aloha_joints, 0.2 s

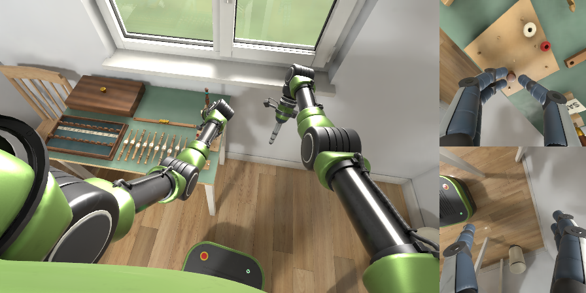R joints -13 55 26 14 -113 23, 681 -56 166, 9 1 -100, 99 -14 9, 126, tips 0 -75 146, 12 74 147, -12 74 147. L joints -5 26 56 -39 -67 -106, 652 231 36, 0 0 -100, 53 85 0, 17, tips 0 18 146, 12 -17 146, -12 -17 146. Torso joints 704. Camera 100 20 913, 48 15 -86, 29 -96 0
[-0.094, 0.457, 0.977, -0.674, -1.168, -1.848, 0.14, 0.000, 0.018, 0.146, 0.012, -0.017, 0.146, -0.012, -0.017, 0.146, -0.230, 0.966, 0.458, 0.251, -1.978, 0.399, 1.00, 0.000, -0.075, 0.146, 0.012, 0.074, 0.147, -0.012, 0.074, 0.147, 0.704]

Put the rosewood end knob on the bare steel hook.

[-0.094, 0.462, 0.951, -0.681, -1.150, -1.832, 0.13, 0.000, 0.015, 0.146, 0.012, -0.015, 0.146, -0.012, -0.015, 0.146, -0.230, 0.966, 0.459, 0.251, -1.979, 0.399, 1.00, 0.000, -0.075, 0.146, 0.012, 0.074, 0.147, -0.012, 0.074, 0.147, 0.704]
